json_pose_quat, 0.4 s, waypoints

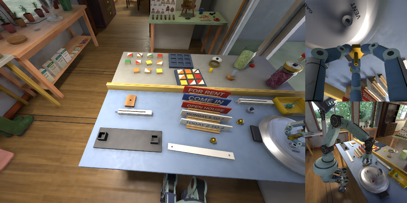R 369 -327 124, 0 1 -100, -52 85 1, 21, tips 0 -18 145, 16 9 145, -16 9 145. Base. Head 15 54. Camera 55 229 604, 57 15 -81, 26 -97 0
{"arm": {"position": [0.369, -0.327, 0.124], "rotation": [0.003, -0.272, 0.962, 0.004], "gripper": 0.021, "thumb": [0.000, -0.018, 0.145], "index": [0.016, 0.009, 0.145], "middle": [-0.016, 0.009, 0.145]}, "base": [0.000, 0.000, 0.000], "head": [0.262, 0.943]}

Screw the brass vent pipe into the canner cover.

{"arm": {"position": [0.365, -0.375, 0.118], "rotation": [0.003, -0.241, 0.971, -0.001], "gripper": 0.006, "thumb": [0.000, -0.008, 0.141], "index": [0.002, 0.001, 0.137], "middle": [-0.003, 0.001, 0.138]}, "head": [0.258, 0.936]}
